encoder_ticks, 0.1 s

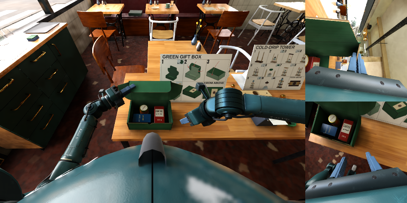R joints 68 59 -87 134 -128 70 50, 376 -155 188, 35 21 -91, 50 -87 0, 59. L joints 9 12 -7 90 -73 45 -7, 536 95 216, 60 -79 13, -21 0 98, 2. Torso joints 474. Base. Head 0 50. Camera 104 0 618, 64 0 -76, 0 -100 0
2819,2717,1054,3578,597,2845,2615,59,2145,2189,1964,3070,1217,2565,1968,2,474,0,0,2048,2047,2616

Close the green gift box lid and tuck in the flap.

2820,2716,1054,3575,599,2844,2613,59,2153,2259,1903,3123,1134,2504,2197,0,474,0,0,2048,2047,2616
